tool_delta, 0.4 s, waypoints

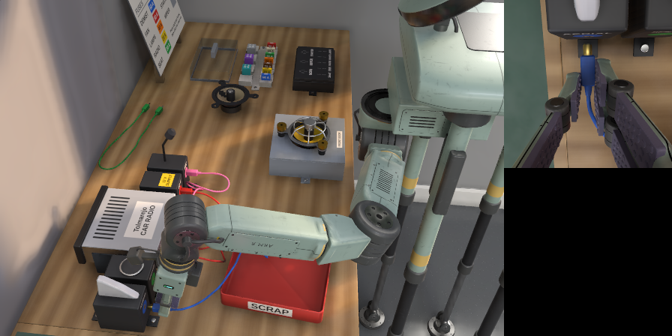R -165 893 618, -23 97 3, 14 0 99, 12. Base. Camera 960, 0 66 75, 100 0 0

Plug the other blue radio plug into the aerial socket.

R507501502500500499488
